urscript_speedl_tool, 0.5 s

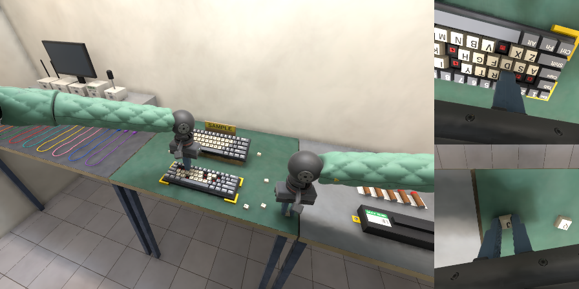R 238 567 380, 0 100 0, -99 0 11, 17. L -121 537 566, 0 100 0, -95 0 32, 0. Camera 579, 0 60 80, 100 0 0

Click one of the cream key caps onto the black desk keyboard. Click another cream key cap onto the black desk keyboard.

speedl(in_tool([-0.053, 0.142, -0.078, 0.01, 0.01, 0.11]), a=5) # right
rq_move(255) # right
speedl(in_tool([-0.047, 0.062, -0.053, 0.00, 0.01, 0.06]), a=5) # left
rq_move(190) # left
